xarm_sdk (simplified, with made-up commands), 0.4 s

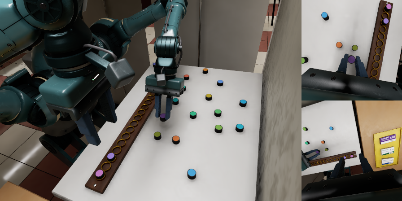R 399 -311 280, 0 0 -100, 0 -100 0, 44. L 395 -55 73, 0 -38 -93, -100 0 0, 22. Base. Camera 607 -492 532, -38 67 -63, 91 40 -12
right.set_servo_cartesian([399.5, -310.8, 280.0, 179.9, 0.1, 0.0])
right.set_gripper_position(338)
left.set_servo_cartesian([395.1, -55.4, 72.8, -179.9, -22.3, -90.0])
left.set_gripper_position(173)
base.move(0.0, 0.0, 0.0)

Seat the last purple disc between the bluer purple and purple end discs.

right.set_servo_cartesian([399.4, -310.9, 280.1, 180.0, 0.0, 0.0])
left.set_servo_cartesian([347.3, -146.3, 72.7, -179.9, -22.5, -90.0])
left.set_gripper_position(112)
base.move(-0.2, 0.0, 0.0)
